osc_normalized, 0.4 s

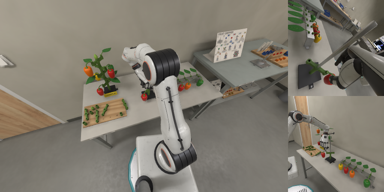R 560 73 193, -9 2 -100, -52 -85 3, 29, tips 21 31 176, 22 102 178, 9 62 98, -14 58 87, -31 57 79. Base. Camera 16 150 801, 60 -6 -80, -9 -100 0

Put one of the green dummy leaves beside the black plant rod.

[-0.169, -0.420, 0.315, 0.007, 0.161, 0.493, 0.54, 0.000, 0.000, 0.000, 0.000, 0.000, 0.000, 0.001, -0.003, 0.028, 0.000, 0.000, 0.014, 0.004, 0.000, 0.008, 0.000, 0.000, 0.000]
